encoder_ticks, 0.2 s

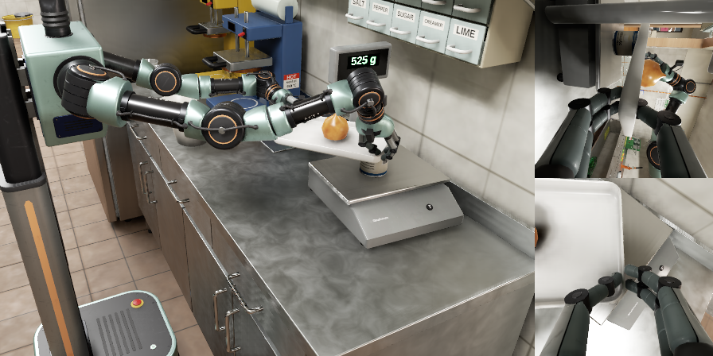R joints 70 33 39 35 -90 30, 721 -506 207, 48 21 -85, 58 -80 13, 1, tips 0 -10 145, 12 9 146, -12 8 146. L joints 62 -20 27 -112 70 -86, 664 -206 187, 5 -98 -21, 1 -21 98, 0, tips 0 7 145, 12 -7 146, -12 -8 147. Torso joints 685. Camera -35 -1370 761, 39 78 -49, 89 -45 0
2849,2419,2489,2449,1024,2384,1,0,-10,145,12,9,146,-12,8,146,2748,1817,2358,769,2839,1074,0,0,7,145,12,-7,146,-12,-8,147,685

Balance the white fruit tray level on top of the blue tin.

2848,2418,2489,2447,1024,2383,6,0,-13,145,12,12,146,-12,11,146,2746,1820,2360,770,2840,1074,0,0,-17,131,12,13,135,-12,13,135,685
